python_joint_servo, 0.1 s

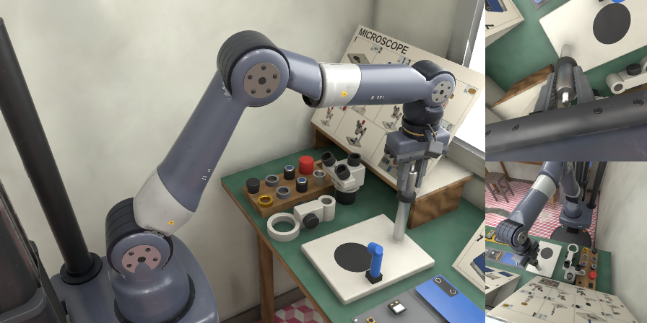R joints 11 44 56 0 80 92, 606 -110 188, 0 -1 -100, -97 23 0, 24. Torso joints 408. Base. Camera -2 -611 766, 34 75 -57, 89 -45 -6
arm.servo_j([0.195, 0.761, 0.975, -0.008, 1.404, 1.604])
arm.gripper.move(0.024)
torso.move(0.408)
base.move(0.000, 0.000, 0.000)

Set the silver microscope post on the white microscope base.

arm.servo_j([0.193, 0.753, 0.987, -0.008, 1.392, 2.057])
arm.gripper.move(0.000)
